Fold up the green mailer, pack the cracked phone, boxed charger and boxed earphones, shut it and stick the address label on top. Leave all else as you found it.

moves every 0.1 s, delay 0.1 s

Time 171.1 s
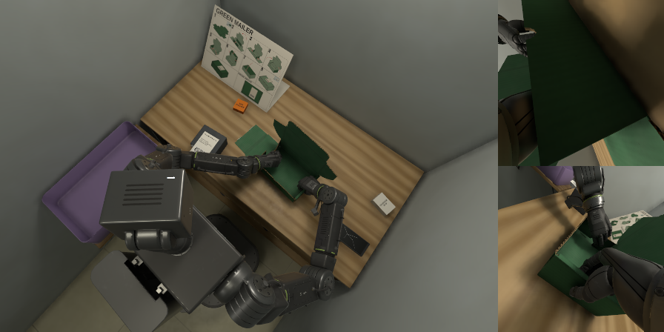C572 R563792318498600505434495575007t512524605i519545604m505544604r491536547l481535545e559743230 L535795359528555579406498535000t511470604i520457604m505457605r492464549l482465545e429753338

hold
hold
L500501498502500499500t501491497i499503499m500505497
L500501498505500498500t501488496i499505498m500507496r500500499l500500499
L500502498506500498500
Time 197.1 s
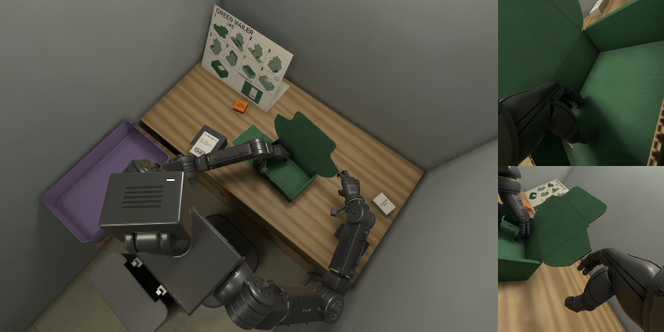C572 R594769319500594534501466594049t513508604i519570605m505571605r492534556l482533550e562739217 L539799353500600504403500478047t513489604i520429605m505430605r491466555l482468550e444756330

R484499507501501500500 Lt503511501
R481499500502501500500 Lt504511501i501493501m500499501
R477499492503501499500i502504500 Lt505511501i502494501
R473498487503501499500 Lt506511500i502498500
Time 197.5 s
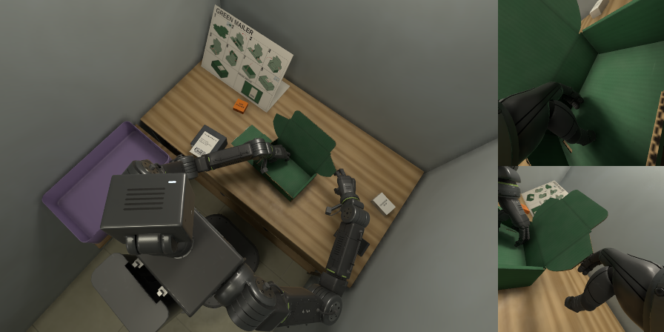C572 R590768319501593538504462593049t513508604i517569605m505571605r492534556l482533550e560741214 L539799353499600504403500478051t511490605i519425606m505429605r491466555l482468550e444756330

R469498486504502499500i503503500 Li502499500
R468499488506503499500i503502500 Li502500500
R466499494508505499500i504502500 Lt506512500i501502500
R466499500510506499500 Lt506512499i501502500
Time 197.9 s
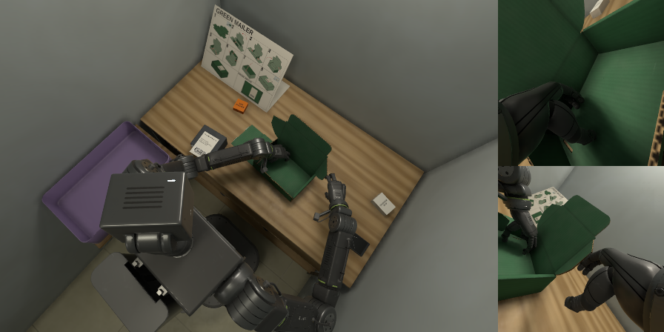C572 R579767315503590544507456590050t513508604i520571605m505571605r492534556l482533550e555743205 L539799353499600504403500477051t512491605i521424606m505429605r491466555l482468550e444756330

R470499505510506499500 Li500503500
R475499508508506499500 Lt506512499i500504500
R484499507506504499500 Lt506512500i500505500
Ri500501500 Li500506500
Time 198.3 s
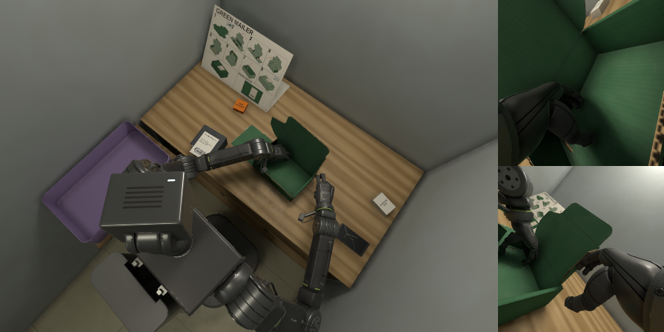C572 R571767317508585552513447584050t513508604i521571605m505571605r492534556l482533550e545750204 L539799353500600504403501478052t512491604i521425605m505430605r491466555l482468550e444756330

Ri500501501 Lt506512500i500507500m500499500
Li499507500
Ri500501500 Li499507500
Ri500501500 Li499508500
R497500504500501500500
R493501509502502499500i500501500 Lt507512499i499508500
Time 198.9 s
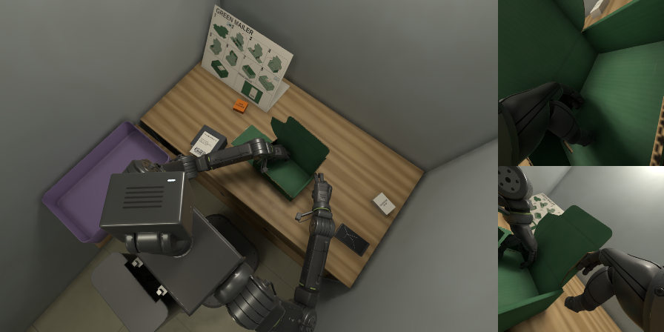C572 R570766317508584554513446583050t513508604i520571606m505571605r492534556l482533550e544751204 L539799353500600504403501477051t512492604i520427605m505430605r491466555l482468550e444756330

R490501517505503499500 Li499509500
R487502526509505498500 Lm500498500
R488502532510507498500 Li499510500
R492503537510508498500 Lt508510500
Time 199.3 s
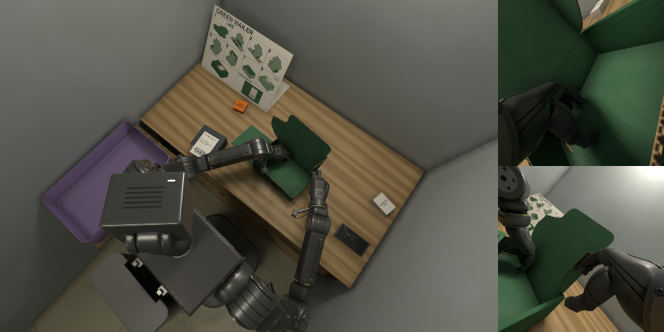C572 R568767323512580559516440578050t513508604i520570606m505571605r492534556l482533550e537756210 L539800353500600504403501478051t512492604i520427605m505430605r491466555l482468550e444756330

R499504538508508498500 Lt508509500
R505505538505508498500 Lt508508500i498511500
R510506534502507499500i500502499
R512508529501505499500 Lt508507501i498512500
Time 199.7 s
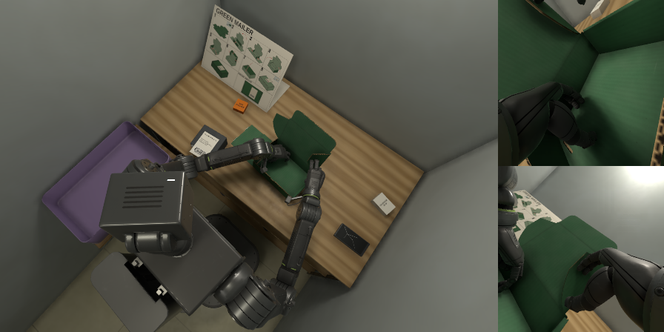C572 R568768335519574564522433571050t513508604i520570606m505571605r492534556l482533550e529761224 L539800353500600504403501478052t512493604i520427605m505429605r491466555l482468550e444756330

R513510524500503499500 Lt509506501m500499501
R512511521 Li498513500m500500501
R509509514i500500501 Lt509506500m500501500
R502503503i500499501m501502501 Lt509505500
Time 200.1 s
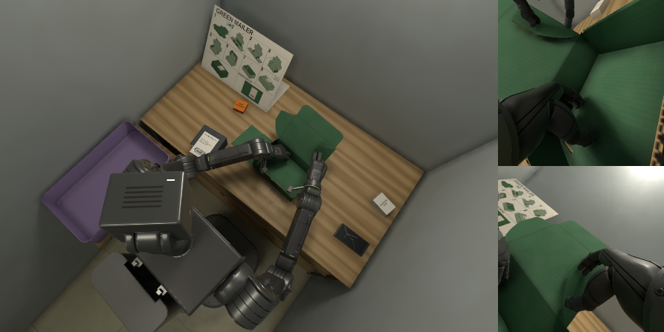C572 R573771343522574564523433570050t513508604i520572605m505569604r492534556l482533550e531760231 L539799353500600504403501478051t512492604i520429605m505428605r491466555l482468550e444756330

R493496489500498500500m501503501 Li499511499m500501500
R484489475500496500500m501503501
R480485463498494501500
R482484454494491502500
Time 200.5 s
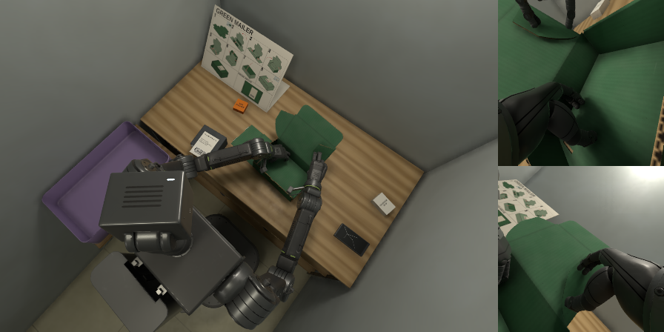C572 R570769339520574564522433571050t513508604i520571606m506571605r492534556l482533550e530760223 L539799353501600504402501478050t513492604i520430605m505429605r491466555l482468550e444756330

R485485450491490502500e520487447
R487486449490489503500m500499500e524481447 Lt508504501
R489487454491490502500
R491490465493493502500
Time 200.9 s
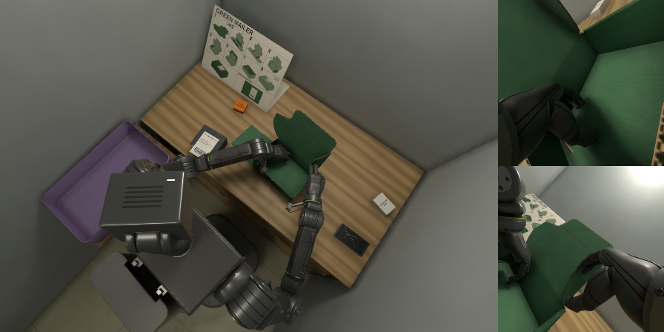C572 R565764321512580559515440578050t513508604i520571606m506571606r492534556l482533550e537755206 L539799353500600504403501478050t513492604i520431605m505429605r491466555l482468550e444756330

R493493477495495501500 Lt508504501
Li500507500m500501500
Li500506500
Lt508504500
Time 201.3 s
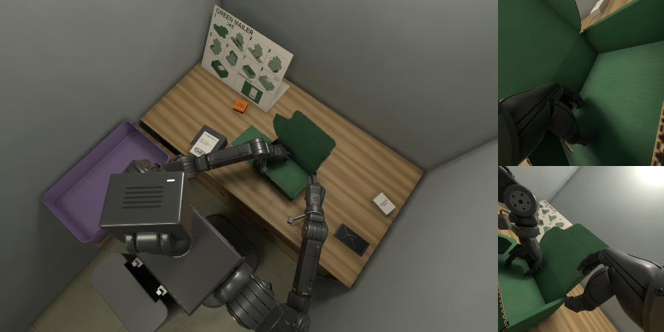C572 R563762313508583555511444582050t513508604i520571606m506571606r492534556l482533550e540752200 L539799353500600504403501478048t513491605i519433605m505429605r491466555l482468550e444756330

Li500505500
Li500504500
hold
Li500503500
R500500500
R500499500 Li500502501
hold
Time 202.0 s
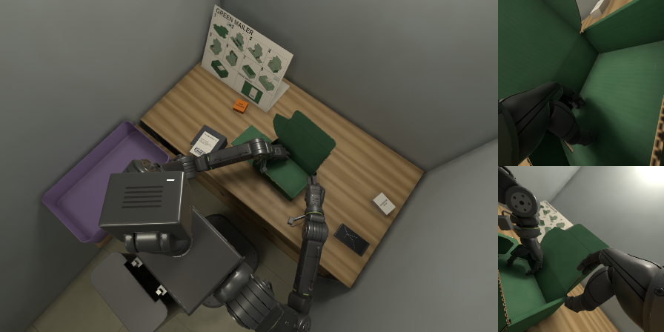C572 R563762313508583555511444582050t513508604i520571606m506571606r492534556l482533550e540752199 L539799353500600504403501478048t513491604i520432605m505429605r491466555l482468550e444756330

Lt507505501i500501501
hold
Li500501500
Li501500500
L496516498500501501500t504502500i500502500m500502500
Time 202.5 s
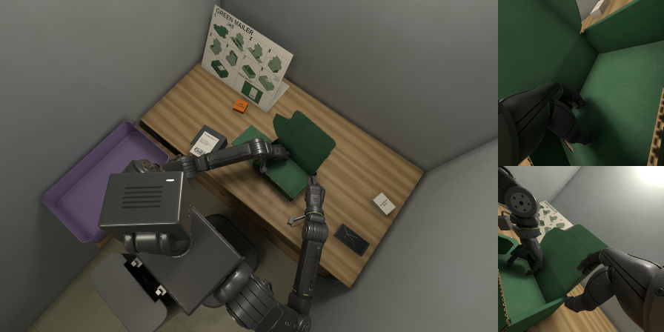C572 R562762313508583555511444582050t513508604i520571606m506571606r492534556l482533550e540752199 L539799353500600504403501478047t513490605i520432605m505430605r491466555l482468550e444756330

L495509498499504501500t501494500i500504500m500504500
R500501502t500498501i500502500m500502500 L494499497499508501500t501485498i500508499m500508498r500500498l500499498
R495502507497499500500t500492501i500508500m500508500 L493484496498514501500t501479497i500512499m500510498l501500498
R487504513493497500500t500487500i500513500m500513500 L492467496498518500500t500486498i500510499m500506499r500500497l501500498
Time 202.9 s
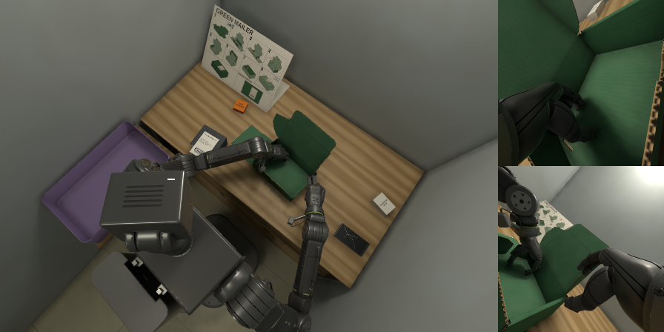C572 R563762314507584554511445583055t513505605i520573606m506573606r492534556l482533550e540752200 L537799353499600502401499485028t514478603i519437605m505437604r491466554l482467548e442756332

R475508523487495501500t500485499i500514499m499515500 L487450494498515496500t499511501i501495500m500494501r500500502l500500502
R467511532482493501500i500510498 L479444494499509492500i501491501r500500502l500500502
R472509527485494501500 L480458496500504492500
R484505515i500502500
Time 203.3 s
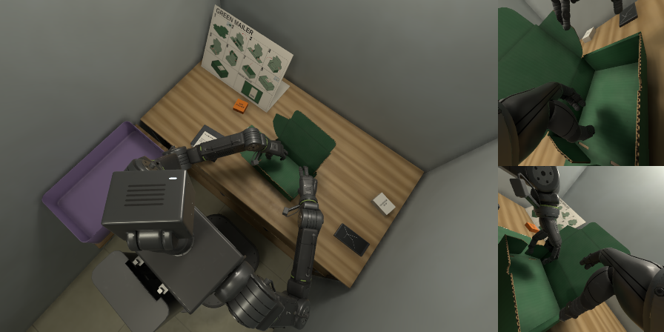C572 R554766323503592540506460591080t513491604i520588604m505588606r492534556l482533550e541755213 L533782351506600501400506498042t513487604i520432605m505432605r492466555l482467550e435753337

L495493499
hold
R500500499
hold
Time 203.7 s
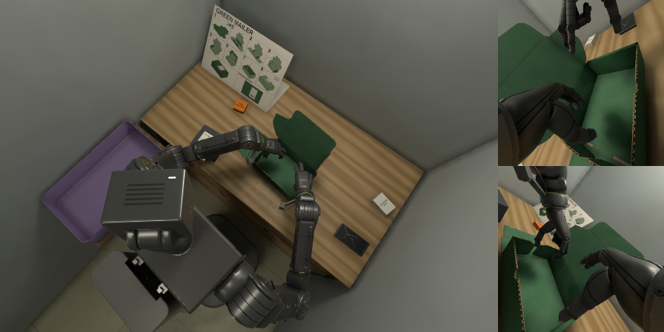C572 R553766324503593538505462593080t513491603i520588604m505588606r492534556l482533550e541755215 L532780351508600501400508499045t513489604i520432606m505432605r492466555l482467550e434753338

hold
R495508505496499500500 L492495508500499499500
R490521513489497500500 L481489519500498497500
R484532521483496501500 L470483530500497496500
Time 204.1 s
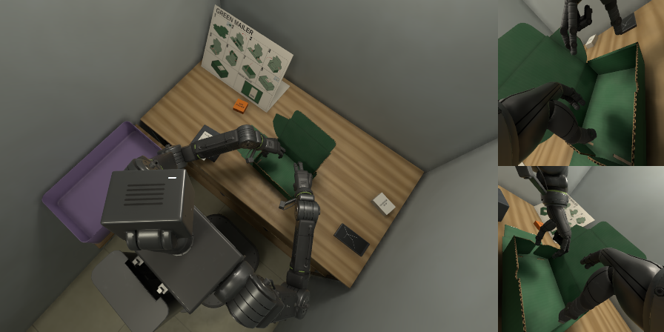C572 R551769325502594533504467594080t513491603i520588604m505588606r492534556l482533550e541755218 L530779353509600501400509498045t513489604i520432606m505432605r492466555l482467550e431753339

R482537525480496501500 L465481536500497495500
R485544522480496501500 L463485541500497496500
R493554515480498500500 L462491545500496497500
R499556508484499500500 L466496542
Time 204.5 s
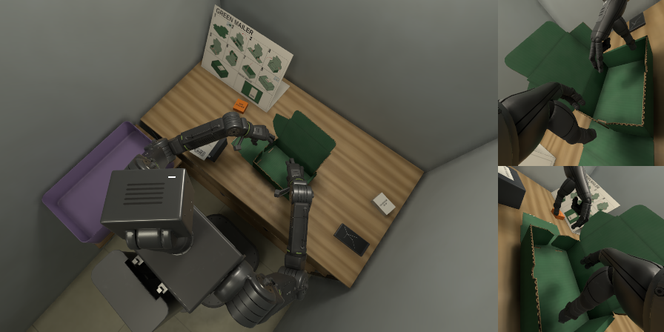C572 R547784332500599510500490599080t513490603i520588604m505588606r492534556l482533550e541756232 L517774367514599501401514494045t513489604i520432606m505432605r492466555l482467550e420748344

R502551503489500499500 L473498534500497500500
R501539500494500499500 L483499522
R500527499
R500518499 L497499503
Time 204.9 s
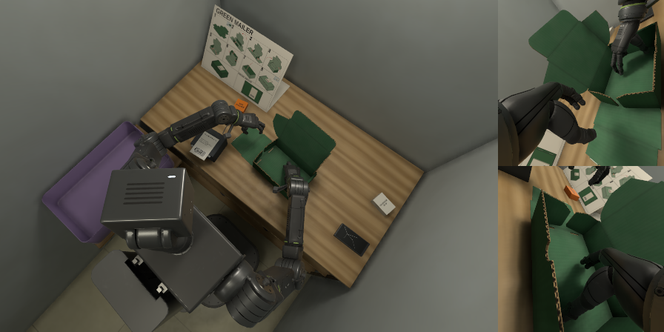C572 R547799333500600500500500600080t513490603i520588604m505588606r492534556l482533550e539756236 L510773377514599501401514491045t513489604i520432606m505432605r492466555l482467550e414745346

R500515498
R500515498 L500500500
Rm501501501
R501514498
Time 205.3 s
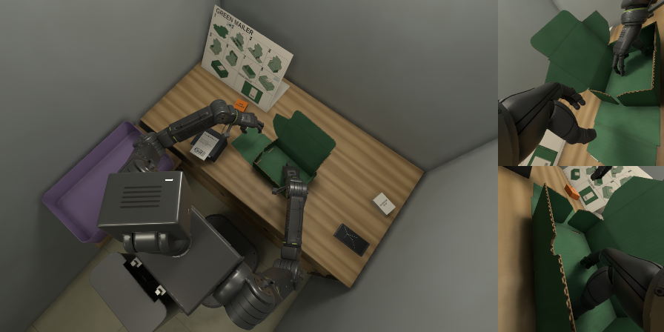C572 R547800334501600503500497600080t512489603i520588604m505588604r492534556l482533550e539756236 L510773376514599502401514491045t513489604i520432606m505432605r492466555l482467550e414745346

hold
Rm501502502
Rt500502501
Rm501503503
Rt500503501
L502501501
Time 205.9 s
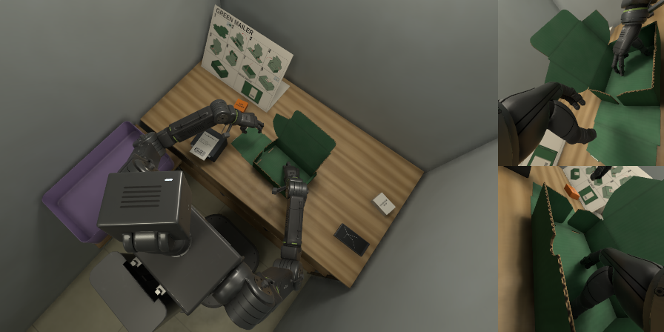C572 R547800334501600503500497600080t513490603i520588604m505588604r492534556l482533550e539756236 L510773377514599502401514491045t513489604i520432606m505432605r492466555l482467550e414745346

R500514498
L502501502
Rm500503502 L502501502
Rm500504503
hold
Rt500503501
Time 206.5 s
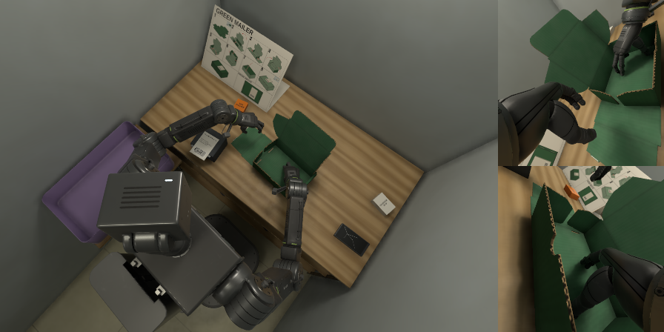C572 R547800334501600504500496600080t513490603i520588604m505588605r492534556l482533550e538756236 L510773377514599502401514491045t513489604i520432606m505432605r492466555l482467550e415745346

hold
Rm501505501 Lt500503501i499496501m500505499
Lt500510501i497489501m499520489
Lt500516500i495483499m499530472
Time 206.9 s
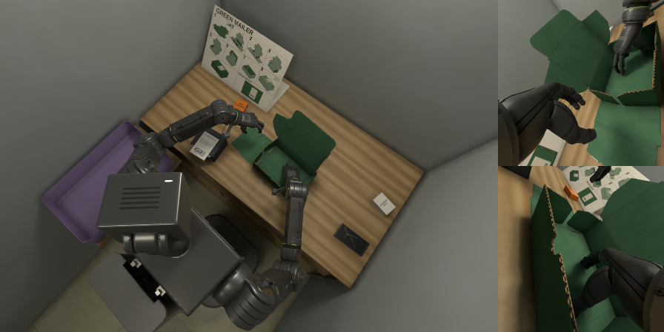C572 R547800333501600504500496600080t513491604i520588604m505588606r492534556l482533550e538756235 L510773377514599502401514491046t513491605i520429606m505434604r492466555l482467550e415745346

Rm501505500 Lt500518498i495484497m500525466
Li495490497m501512472
Lm501501486
Lm500501493
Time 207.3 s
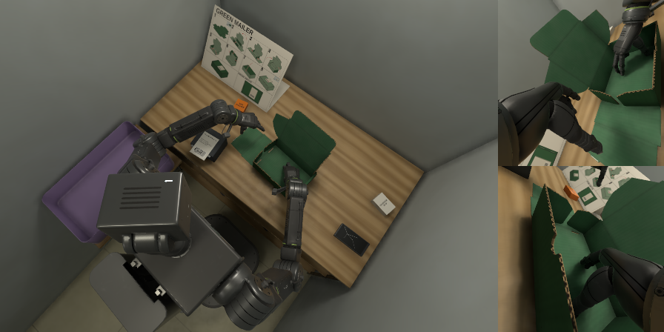C572 R547800333501600504500496600080t513490604i520588604m505588605r492534556l482533550e538756236 L510773377514599502401514491059t513509604i514412604m505463568r492466555l482467550e415745346

Lm500500496
Rm500506500
Lm500500499
hold
hold
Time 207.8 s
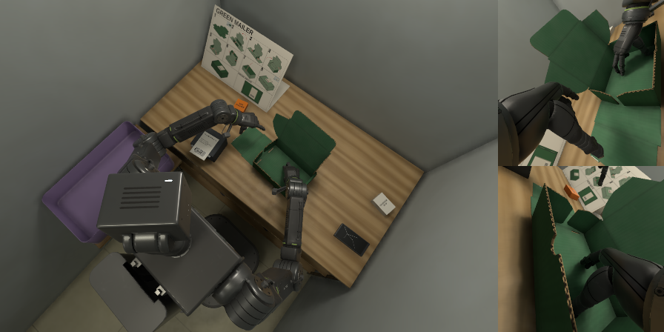C572 R547800333501600503500497600080t513490604i520588604m505588605r492534556l482533550e538756236 L510773377514599502401514491061t513510603i513411603m505463563r492466555l482467550e415745346

Rm501506501
hold
hold
Rt500502500
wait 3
Rm501507501 L498507504499503500500t500493501i500507501
L494515508499506501500t500490499i500513495
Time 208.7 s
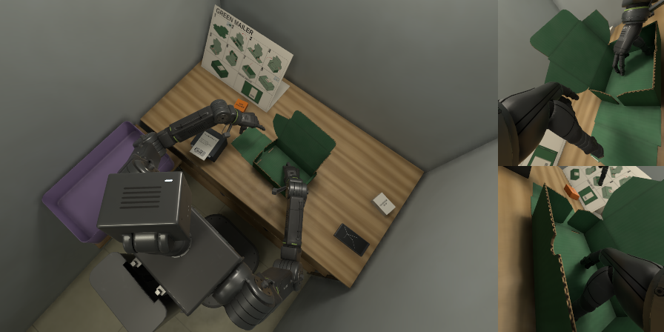C572 R547800333501600503500497600080t513490603i520588604m505588605r492534556l482533550e539756236 L510773377514599502401514491060t513510603i513411604m505463563r492466555l482467550e415745346

L488527513500512501500t500486493i500517488
Rt500503500 L482538518500516502500t500487487i500513487
L479546520500518502500t500490488i500503494
Rt500504500 L479550520500518502500t499497494i500502498
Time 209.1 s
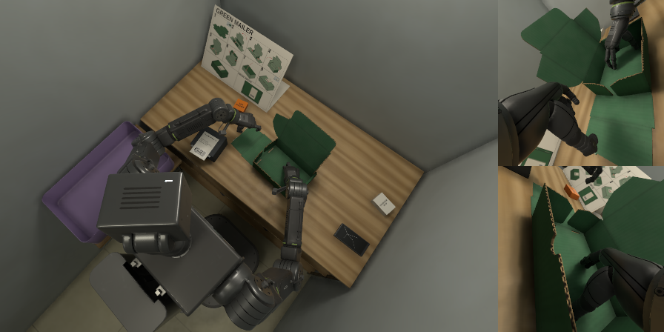C572 R547800333501600503500497600080t513490603i520588604m505589605r492534556l482533550e539756236 L505783381513599499401513506034t513493595i513431592m505463563r492466555l482467550e414744348

Rt500504501 L484546515500514502500t499498498i500501499
L490540510500510502500t500497501i501507498m500500499r500500499
Rt500505501 L496532505t501500500i500501499m500500499r500500501
Rm500506501 L501526501t500497499i500503499r501500500
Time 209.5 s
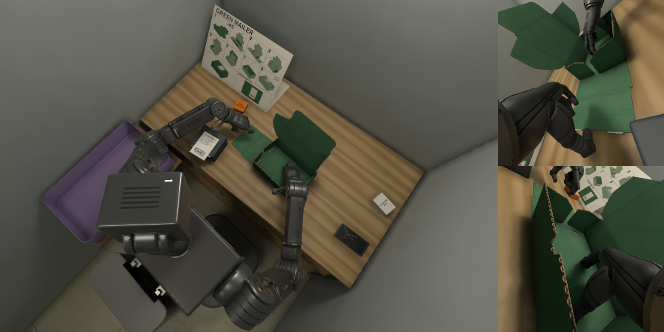C572 R547800333501600503500497600080t513490602i520588604m505589605r492534556l482533550e539756236 L499797385511599497403511521028t513490592i513434591m505463562r492466555l482467550e418745348

Rt500505501 L504518498t500500499i500497501m500500501r500500501
L506511496t500500499m500500501
L507506495
L507503496
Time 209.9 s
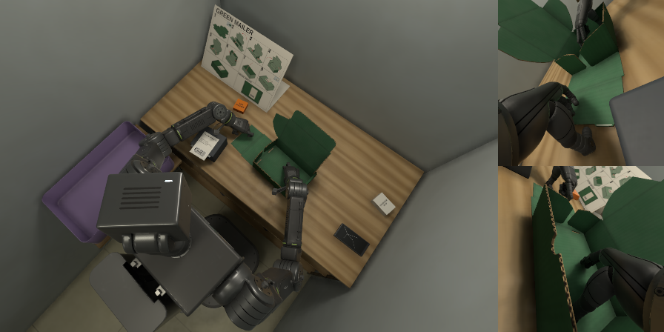C572 R547800333501600503500497600080t513490603i520588604m505589605r492534556l482533550e539756236 L500803384510599497403511522029t513489591i513432592m505463563r492466556l482467550e420746347

L506502497
hold
hold
Rt501504501m501506501
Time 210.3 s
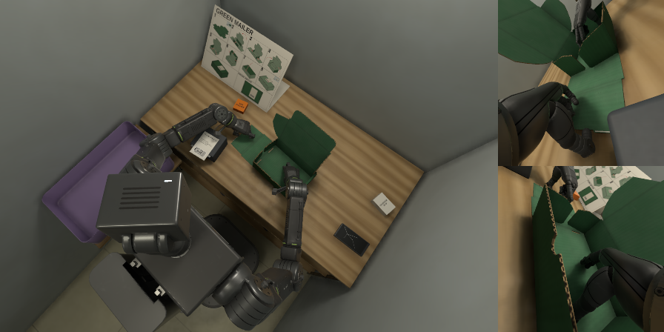C572 R547800333501600503500497600080t512490603i520588604m505589606r492534556l482533550e539756236 L501803383510599498403510522030t512491591i513432592m505463563r492466556l482467550e420746347

hold
Lt502498500
hold
Lt502498499
hold
L504502500
L504500499t503498499
L504497499
Rm502506500 L504494499t503497499
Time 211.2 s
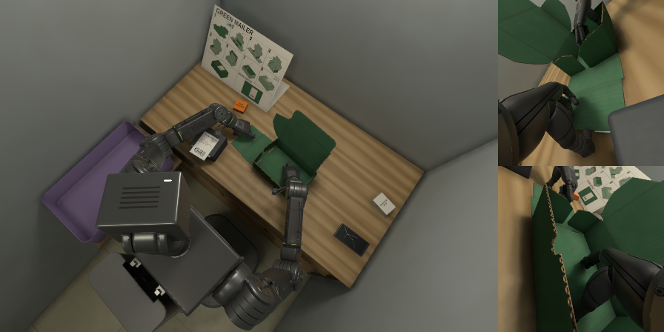C572 R547800333501600503500497600080t512490603i520588604m505589606r492534556l482533550e539756236 L501803383510599498403510522030t512490591i513432592m505463563r492466556l482467550e420746347

L505491499500500500500
L506488497
L507486496
L509483494
